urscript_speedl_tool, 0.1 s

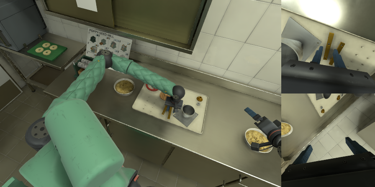R 545 585 338, 12 50 86, -78 -49 39, 110. L 265 940 594, 0 100 1, -96 0 29, 34. Base. Camera 999, 4 79 62, 100 -5 0

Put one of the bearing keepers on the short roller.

speedl(in_tool([0.000, 0.000, 0.000, 0.00, 0.00, 0.00]), a=5) # right
rq_move(0) # right
speedl(in_tool([0.032, 0.005, 0.073, 0.00, 0.00, 0.00]), a=5) # left
rq_move(176) # left
set_base([0.000, 0.000, 0.00])
